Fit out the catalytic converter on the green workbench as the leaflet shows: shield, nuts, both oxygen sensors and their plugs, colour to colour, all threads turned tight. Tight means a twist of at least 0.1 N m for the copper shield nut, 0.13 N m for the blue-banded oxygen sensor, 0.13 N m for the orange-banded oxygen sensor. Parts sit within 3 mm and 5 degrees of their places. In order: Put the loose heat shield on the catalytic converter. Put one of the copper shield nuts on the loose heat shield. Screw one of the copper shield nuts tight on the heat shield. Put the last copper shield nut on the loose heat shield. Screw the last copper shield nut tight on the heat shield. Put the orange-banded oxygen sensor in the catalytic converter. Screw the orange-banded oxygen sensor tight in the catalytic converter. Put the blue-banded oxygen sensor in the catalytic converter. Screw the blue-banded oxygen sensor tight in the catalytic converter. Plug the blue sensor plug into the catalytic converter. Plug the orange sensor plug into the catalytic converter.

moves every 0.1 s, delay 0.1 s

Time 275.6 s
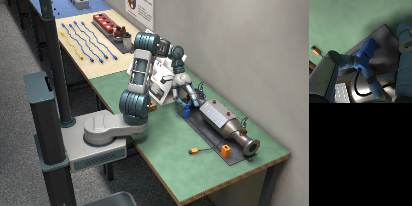C535 R538759618522587455588502547010t500487655i598500656m500517657r402500656e491668601

R500511499
R500508500
R500508500
R500508500499500502500
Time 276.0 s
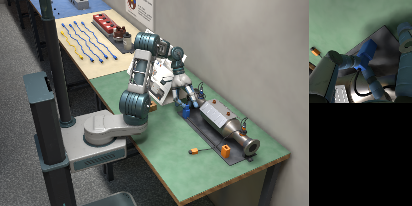C535 R538760618522587455588501547010t500487655i598500656m500517657r402500656e491669601

hold
hold
R500505500
R500503500
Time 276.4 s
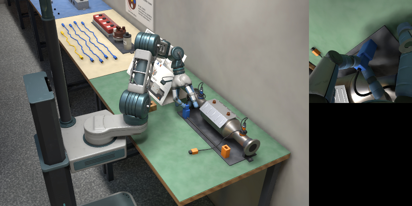C535 R538760618522586455589502546010t500487655i598500656m500517657r402500656e491669601

R500501500
R500499500
R500498500
hold
